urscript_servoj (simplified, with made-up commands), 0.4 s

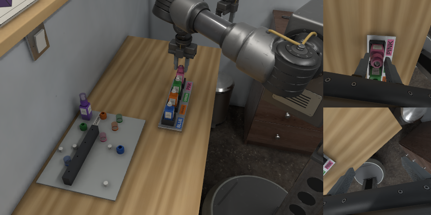R joints 107 33 -112 99 -75 12 155, 541 -265 204, 0 0 -100, 0 -100 0, 110. L joints 96 0 -116 79 -66 11 -80, 546 31 106, 0 0 -100, -94 -35 0, 34. Torso joints 766. Base. Camera -69 847 815, 48 -55 -68, -73 -68 3
right: servoj([1.8701, 0.5780, -1.9555, 1.7266, -1.3175, 0.2134, 2.6984])
right: rq_move(0)
left: servoj([1.6762, -0.0079, -2.0188, 1.3727, -1.1480, 0.1905, -1.3897])
left: rq_move(175)
set_torso([0.766])
set_base([0.000, 0.000, 0.0000])

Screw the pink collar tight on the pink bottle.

right: servoj([1.8722, 0.5784, -1.9552, 1.7268, -1.3188, 0.2154, 2.6980])
left: servoj([1.6319, 0.0093, -1.9280, 1.3520, -1.2334, 0.1360, -0.4959])
set_torso([0.765])
set_base([0.000, 0.000, -0.0004])
